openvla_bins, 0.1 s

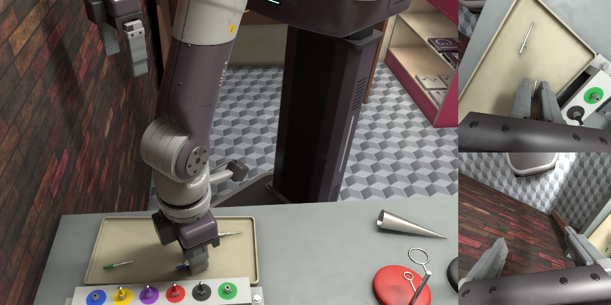R -192 -175 740, 0 76 65, 64 50 -59, 94. L -52 160 618, 4 74 67, 46 58 -67, 17. Camera 542, 0 -76 -65

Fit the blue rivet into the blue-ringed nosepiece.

128 128 128 128 128 128 255 128 128 128 128 128 128 45
